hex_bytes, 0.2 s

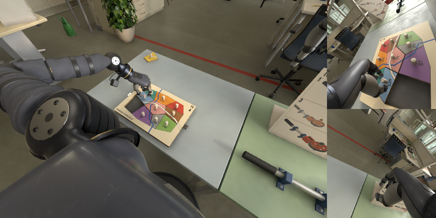R 389 225 332, 0 100 0, 71 0 70, 12, tips 15 28 124, 16 66 126, 6 43 74, -10 40 66, -21 39 60. L -100 517 452, 3 100 0, -100 3 -2, 12, tips 15 -27 124, 15 -66 126, 7 -42 70, -10 -40 61, -21 -40 56. Base. Head 45 55. Camera 557, 0 82 57, 100 0 0

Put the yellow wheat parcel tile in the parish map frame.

800800800800800800DFE8008008008008008008008008008008008008008008007FE7F77AF800800800DF58008008008008008008017FE80E801801815800800800800800800800800
